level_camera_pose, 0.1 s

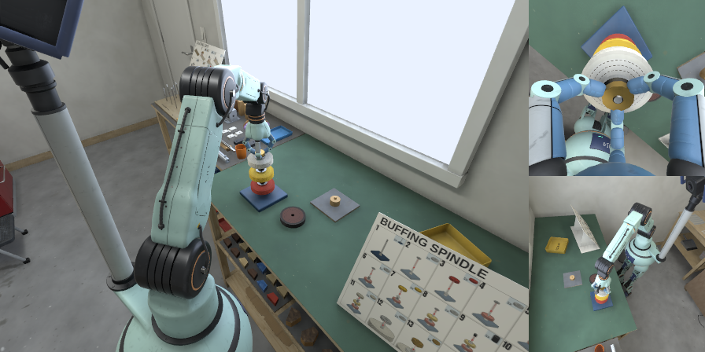R -56 616 931, 0 100 0, 85 0 -53, 30, tips 0 -23 131, 23 9 132, -18 11 131. Base. Camera 824, -4 61 79, 100 6 0
R486654483500600500585500447030t500500500i500500500m500500500 B500500500

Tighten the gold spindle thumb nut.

R486654483500600500587500450015t500509495i481496490m509491493
